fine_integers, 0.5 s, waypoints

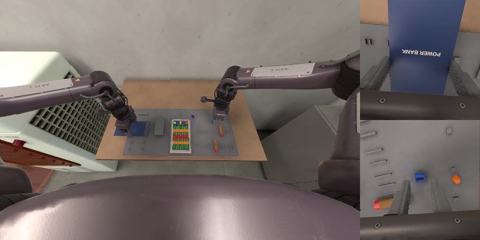R 491 -197 46, 0 -1 -100, 99 -15 0, 28. L 423 250 68, 0 0 -100, 100 -2 0, 87. Base. Head 0 58. Camera 126 1 625, 53 0 -85, 0 -100 0
49090,-19744,4570,23766,20489,-76,2800,42296,25024,6791,-22365,-21992,31,8746,0,0,0,-12,10122

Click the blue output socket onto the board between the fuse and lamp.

49082,-19660,2508,24072,20252,-21,2800,42280,25008,6795,-22366,-21990,22,8353,-3,5,0,-9,10121
